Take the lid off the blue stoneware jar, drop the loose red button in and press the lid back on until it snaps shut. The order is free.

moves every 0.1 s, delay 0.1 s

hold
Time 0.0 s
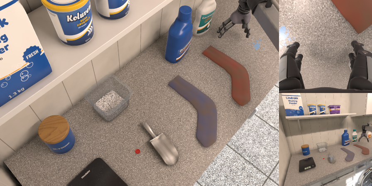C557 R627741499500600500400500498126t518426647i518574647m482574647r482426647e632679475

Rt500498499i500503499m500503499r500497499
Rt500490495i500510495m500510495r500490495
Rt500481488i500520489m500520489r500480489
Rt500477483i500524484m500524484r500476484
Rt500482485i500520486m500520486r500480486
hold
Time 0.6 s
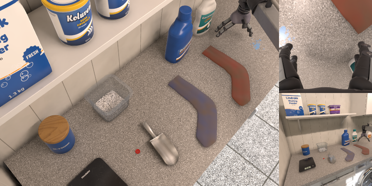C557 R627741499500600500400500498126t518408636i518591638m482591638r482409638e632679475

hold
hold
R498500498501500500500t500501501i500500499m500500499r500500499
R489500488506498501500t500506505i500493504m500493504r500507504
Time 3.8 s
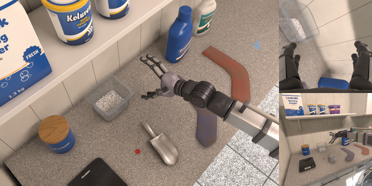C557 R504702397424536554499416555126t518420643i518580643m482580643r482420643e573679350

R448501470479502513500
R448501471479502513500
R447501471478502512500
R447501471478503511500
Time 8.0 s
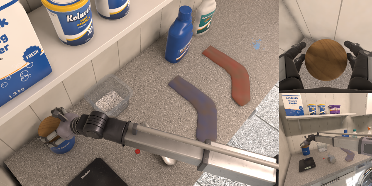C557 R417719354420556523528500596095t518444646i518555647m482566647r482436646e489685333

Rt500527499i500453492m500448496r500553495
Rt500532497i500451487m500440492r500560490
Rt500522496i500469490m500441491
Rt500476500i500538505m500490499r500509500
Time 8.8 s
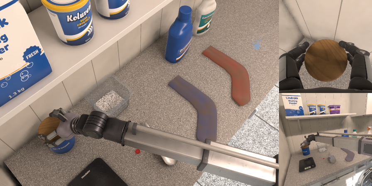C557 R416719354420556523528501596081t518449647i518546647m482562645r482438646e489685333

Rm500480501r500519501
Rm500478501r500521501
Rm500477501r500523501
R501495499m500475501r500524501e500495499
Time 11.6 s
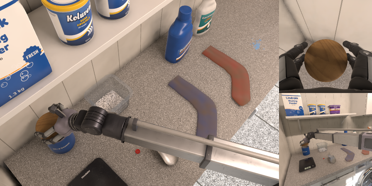C557 R416711354420556523528500596089t518447647i518552646m482561645r482439645e489677332

R489500464500485500500
R487500459500482500500
R486500455500481500500
R486500454500480500500
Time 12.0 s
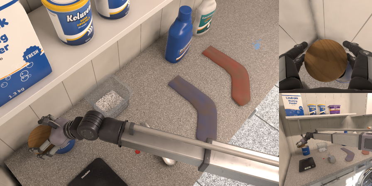C557 R412711338417556504505500600089t518447647i518552646m482561645r482439645e487677329

R486499454500480500500
R486499458500481500500
R488500466500485500500
R492500475500489500500
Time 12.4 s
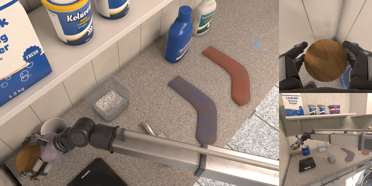C557 R406711319419556482479500598089t518447647i518552646m482561645r482439645e481677324

R496499485500493500500
hold
hold
hold
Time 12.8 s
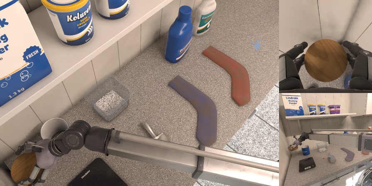C557 R404711314420555476471500596089t518447647i518552646m482561645r482439645e477677323

hold
hold
hold
R500500500
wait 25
R500503500e500503500
R500509500e500509500
R500517500e500517500
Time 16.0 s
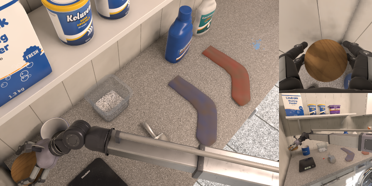C557 R404711314420556476471500596089t518447647i518552646m482561645r482439645e477677323

R500523500e499521500
R500529500e498524500
R500529500e498523500
R500528500e498523500
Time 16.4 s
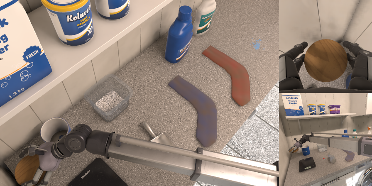C557 R404720314421556476471500596089t518447647i518552646m482561645r482439645e477685323

R500526500e500523500
R500526500e500523500
R500526500e500523500
R500526500e500523500
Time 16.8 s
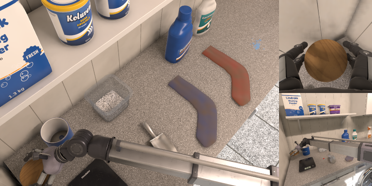C557 R404730314421557476471500596089t518447647i518552646m482561645r482439645e477695323

R500525500e500523500
R500526500e500523500
R500526500e500523500
R500523500e501523500
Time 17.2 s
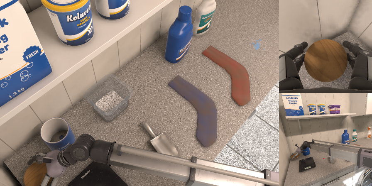C557 R404740314421557476471500596089t518447647i518552646m482561645r482439645e477705323

R500517500e503521501
R501509500e502512501
R501503500e501504500
Rr500549496
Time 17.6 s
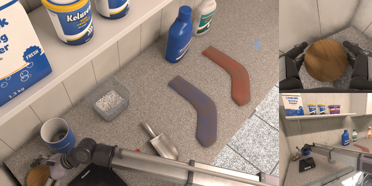C557 R404748314420555476471500596089t518447647i518552646m482561645r482439645e477713323

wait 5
Rm500491501r500509501
Rt500497500i500503501m500494502r500506502
Rt500491501i500510501m500500502r500500502
Rt500485501i500517501m500507502r500493502
Rt500486500i500518499m500510501r500489501
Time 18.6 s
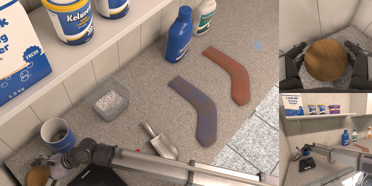C557 R405748314421556476471500596101t518441648i518558647m482564646r482437646e477713323

Rt500488499m500509500
hold
Ri500502500
hold
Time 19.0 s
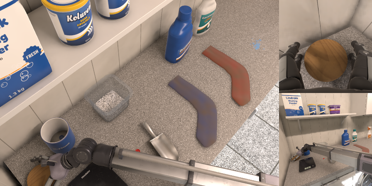C557 R404748314421556476471500596126t518427647i518573646m482574646r482426646e477713323

hold
R500496500e500496500
R500489500e500489500
R500484500e500484500
R500485500e500486500
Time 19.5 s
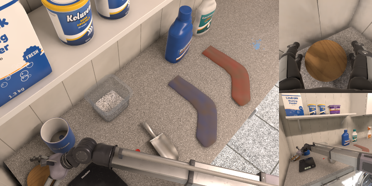C557 R404746314421556476471500596126t518426647i518574647m482574646r482426647e477712323

hold
hold
hold
hold
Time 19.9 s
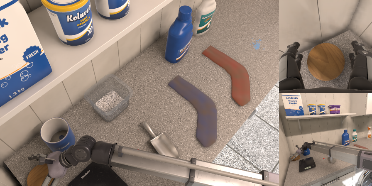C557 R404742314421556476471500596126t518426647i518574647m482574646r482426647e477708323

hold
R515495499499499503500t500505500i500494500m500494500r500506500
R531490499498499505500t500511500i500489500m500488500r500511500
R546487499498498506500t500511500i500489500m500488500r500512500
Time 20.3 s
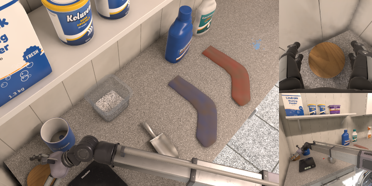C557 R408741314419554475470500595125t518429647i518570647m482570647r482430647e480708323

R552488499498498506500t500509500i500490500m500489500r500511500
R557492502498498504500t500506500i500489500m500489500r500511500
R558495505499498502500t500505500i500489500m500489500r500511500
R557499508t500506500i500490500m500489500r500511500
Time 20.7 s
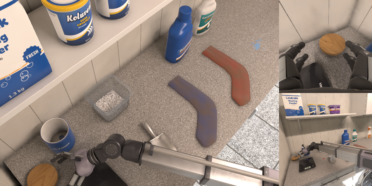C557 R430737314416547471468500595099t518441647i518556647m482555647r482444647e502708324

R556501510500499499500t500507499i500489499m500489497r500511498
R556503514500499498500t500508499i500489495m500488493r500511494
R555504517501500498500t500508500i500489491m500488488r500512489
R553506520501500497500t500508498i500487485m500488487r500513486
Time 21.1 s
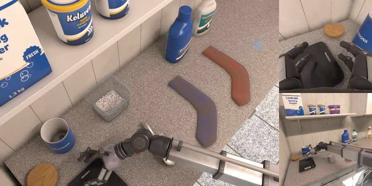C557 R454737319417548470466500594076t518450646i518542644m482540642r482459643e525708328

R553507522501501496500t500509495i500489488m500489491r500511490
R551509525502502495500t500509491i500489492m500491495r500510494
R550512528502502493500t500510488i500497497m500498498r500502498
R546515529503502491500t500511489i500496499m500497499r500504499
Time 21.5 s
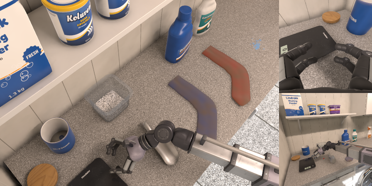C557 R476740328419553473468500595050t518462640i518528631m482527631r482473631e546708334

R544518530503503490500t500509493
R534516525503503491500t500508497
R524513520503502492500t500501501i500492497m500491497r500509497
R511508510502501495500t500503500i500499501m500499500r500501500
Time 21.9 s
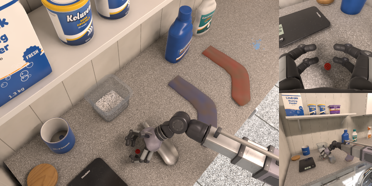C557 R492747340426563478471500596036t518473631i518526630m482526630r482475631e559708341

R504504503r500499501
Rt500502499i500503502
hold
Rr500499500
hold
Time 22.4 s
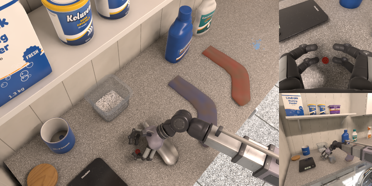C557 R494748342428566479472500596034t518475631i518525631m482525630r482476631e560708342

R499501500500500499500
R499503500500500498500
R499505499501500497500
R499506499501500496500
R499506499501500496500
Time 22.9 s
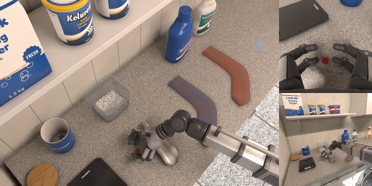C557 R494750341429568479472500596034t518475631i518525631m482525630r482475631e559708342

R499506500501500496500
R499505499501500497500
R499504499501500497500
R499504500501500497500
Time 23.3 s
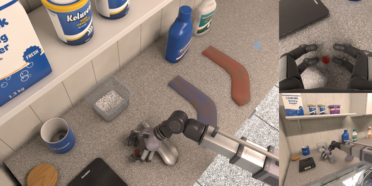C557 R494752341433572480472500596034t518475631i518525631m482525630r482475631e557708341

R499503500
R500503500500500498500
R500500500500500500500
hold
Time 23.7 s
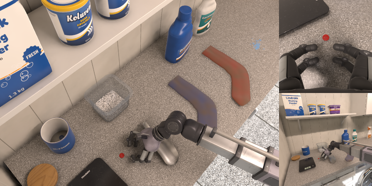C557 R493753341435574481472500596034t518475631i518525631m482525630r482475630e555708341

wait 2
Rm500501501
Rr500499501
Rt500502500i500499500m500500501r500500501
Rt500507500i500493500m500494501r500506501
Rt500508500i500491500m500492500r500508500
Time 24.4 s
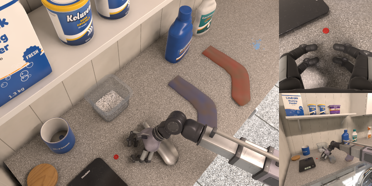C557 R494753341435574481472500596034t518475631i518525631m482525630r482475631e555708341

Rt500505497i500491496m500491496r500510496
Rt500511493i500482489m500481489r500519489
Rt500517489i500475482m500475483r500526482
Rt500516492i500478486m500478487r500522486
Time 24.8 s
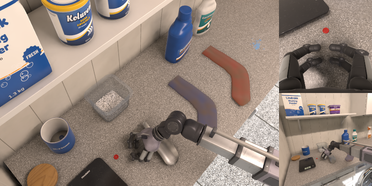C557 R493753341435574481472500596013t518485628i518513627m482514627r482487627e555708341

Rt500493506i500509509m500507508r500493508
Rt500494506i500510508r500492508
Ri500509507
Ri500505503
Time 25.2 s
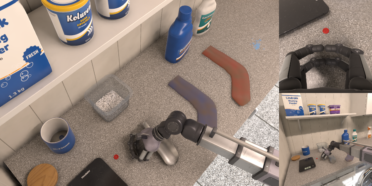C557 R493753341435574481472500596005t518488629i518509628m482510628r482490628e555708341

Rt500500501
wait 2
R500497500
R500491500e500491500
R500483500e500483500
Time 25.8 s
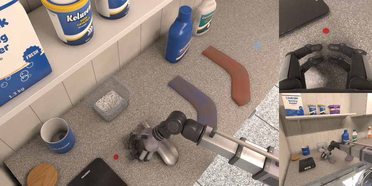C557 R493753341435574481472500596012t518486631i518514631m482514631r482486631e555708341

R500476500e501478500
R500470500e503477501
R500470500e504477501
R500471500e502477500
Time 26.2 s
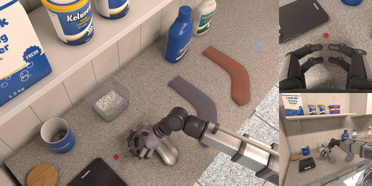C557 R493744341434573481472500596012t518486631i518514631m482514631r482486631e556699341

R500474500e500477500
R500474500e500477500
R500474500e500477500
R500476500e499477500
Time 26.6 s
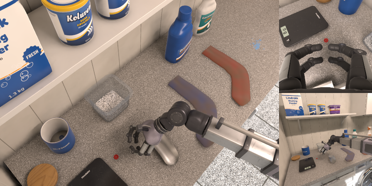C557 R493734341434572481472500596012t518486631i518514631m482514631r482486631e556689341

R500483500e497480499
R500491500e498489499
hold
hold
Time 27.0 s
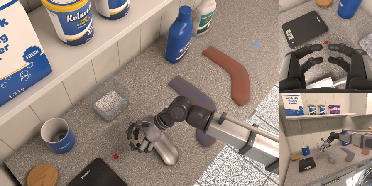C557 R493727341435574481472500596012t518486631i518514631m482514631r482486631e555681341

R492496498499499503500t500498500i500503500m500503500r500497500
R483490495498497507500t500492500i500508500m500508500r500492500
R475485493497496510500t500489501i500511500m500511500r500489500
R471482492496495511500
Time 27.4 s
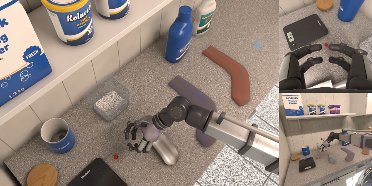C557 R490725340432570479470500595017t518484631i518516631m482516631r482484631e554682341

R468480492496495512500t500496500
R469480492496495512500
R475482493496496510500
R482486496497497508500
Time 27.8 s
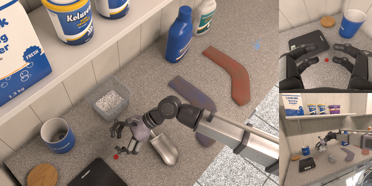C557 R477717336424558470464500593034t518475631i518525631m482525631r482475631e546682343

R491492498
R497497499499499502500
R500499500
hold
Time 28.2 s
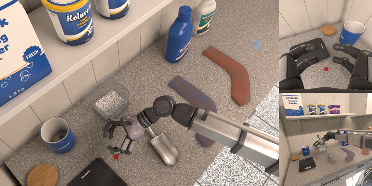C557 R473713335421551467461500592034t518475631i518525631m482525631r482475631e543682344

hold
R500504500e500504500
R500510500e500510500
R500517500e500517500
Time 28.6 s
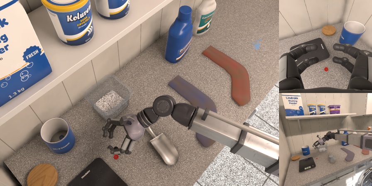C557 R473713335421551466461500592034t518475631i518525631m482525631r482475631e543682344

R500524500e499521499
R500529500e498523499
R500530500e498523499
R500527500e499523499
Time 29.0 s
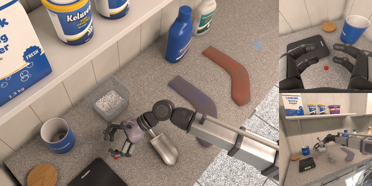C557 R473722335421552467461500592034t518475631i518525631m482525631r482475631e543690344

R500527500e500523499
R500527500e500523500
R500527500e500523500
R500526500e500523500
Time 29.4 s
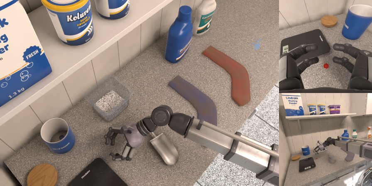C557 R473733335422553467461500592034t518475631i518525631m482525631r482475631e543700344

R500525500e500523500
R500526500e500523500
R500524500e501523500
R500518500e502522500
